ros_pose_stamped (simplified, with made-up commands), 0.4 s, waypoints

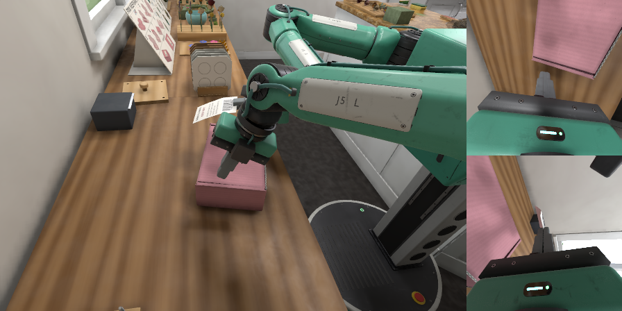R 626 -92 990, 96 -20 -18, 18 -3 98, 0. L 684 81 936, 36 -8 -93, -90 21 -37, 0. Base. Camera 740 443 1310, -15 -73 -67, -99 16 5
right_pose: {position: {x: 0.6263, y: -0.0919, z: 0.9899}, orientation: {x: 0.596, y: 0.486, z: 0.401, w: 0.498}}
right_gripper: {position: 0.0000}
left_pose: {position: {x: 0.6842, y: 0.0813, z: 0.9357}, orientation: {x: -0.610, y: 0.769, z: -0.148, w: 0.119}}
left_gripper: {position: 0.0000}
base: {forward: 0.0000, left: 0.0000, turn_left: 0.000}

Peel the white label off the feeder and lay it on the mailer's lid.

right_pose: {position: {x: 0.5851, y: -0.0509, z: 0.9461}, orientation: {x: 0.601, y: 0.480, z: 0.395, w: 0.502}}
left_pose: {position: {x: 0.6841, y: 0.0436, z: 0.9337}, orientation: {x: -0.610, y: 0.770, z: -0.148, w: 0.120}}
